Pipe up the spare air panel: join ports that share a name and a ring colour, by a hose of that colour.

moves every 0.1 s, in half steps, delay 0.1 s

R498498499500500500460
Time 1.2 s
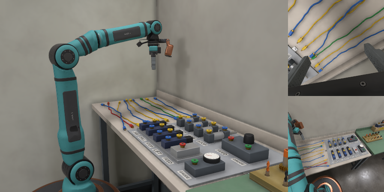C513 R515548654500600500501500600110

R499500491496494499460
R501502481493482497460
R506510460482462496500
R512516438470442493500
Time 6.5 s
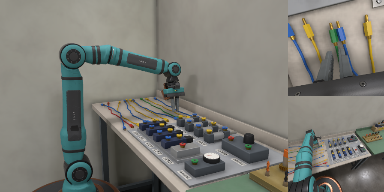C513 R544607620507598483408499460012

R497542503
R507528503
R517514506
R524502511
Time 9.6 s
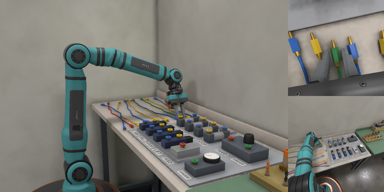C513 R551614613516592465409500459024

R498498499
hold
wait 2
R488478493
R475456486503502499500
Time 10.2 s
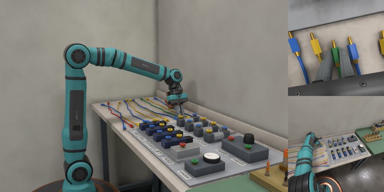C513 R552614613516592465409500459015

R456428469508512490500
R442412451518526481500
R431412421534550466500
R426422396552572453500
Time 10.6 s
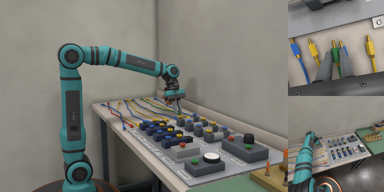C513 R546605610518593467407505464015

R428436384562584448500
R431442381568588450500
R437448389567584457500
R442454397566578465500
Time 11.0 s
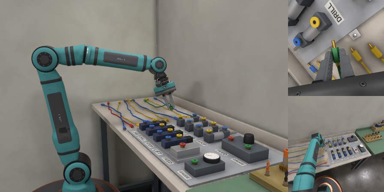C513 R535593592533594487407534512015

R444456404565572469500
R451460407563566474500
R459462410562560478500
R465464410560554482500
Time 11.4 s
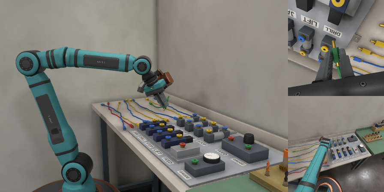C513 R526586576548588505430535562015

R475468407558550483500
R492472397551544485500
R512476387546540485500
R539482374538534484500
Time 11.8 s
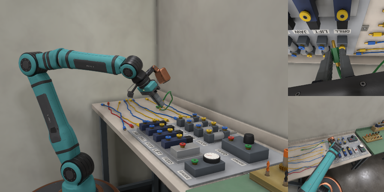C513 R521581561559579517454516588015

R561488365528526483500
R580494359518520481500
R594498358510516480500
R600500358505514481500
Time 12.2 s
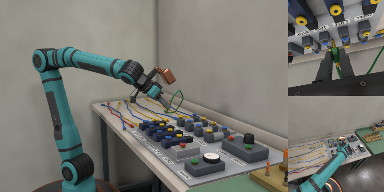C513 R530579540569569521470502595015

R602500359503512480500
R601500360503512480500
R603500361503510480500
R603500361505512481500
